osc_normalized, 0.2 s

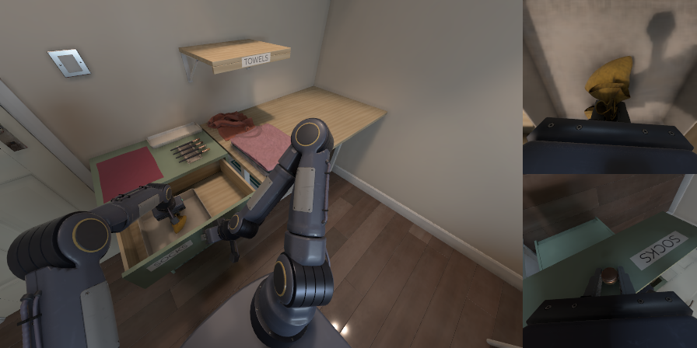R 396 -92 85, 58 40 -71, 1 87 50, 27. L 602 -26 30, 21 -2 -98, 10 99 0, 14. Base. Head -40 45. Camera 35 -53 724, 54 -45 -71, -64 -77 0

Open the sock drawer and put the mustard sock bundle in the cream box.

[0.000, 0.000, 0.000, 0.000, 0.000, 0.000, 1.00, 0.000, 0.002, 0.012, 0.001, 0.001, -0.008, 0.02, 0.000, 0.000, 0.000, 0.000, 0.000]
